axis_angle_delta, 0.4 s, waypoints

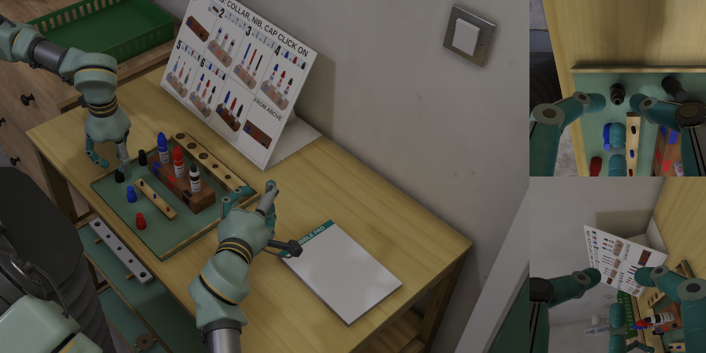R 517 -189 205, 84 52 -16, -38 35 -85, 39, tips 0 -28 146, 24 14 147, -24 14 147. L 428 194 70, 0 0 -100, 87 49 0, 29, tips 0 22 147, 19 -11 147, -20 -11 147. Base. Camera -2 -765 1065, 47 51 -72, 74 -67 1

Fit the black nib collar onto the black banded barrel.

right position: 0.0 0.0 0.0; gripper: 3.9; thumb: 0.0 0.0 0.0; index: 0.0 0.0 0.0; middle: 0.0 0.0 0.0
left position: -0.1 -0.1 -3.6; rotation: 1.00 0.04 0.04 0.1; gripper: 2.9; thumb: 0.0 0.0 0.0; index: 0.0 0.0 0.0; middle: 0.0 0.0 0.0
base: 0.0 0.0 0.0
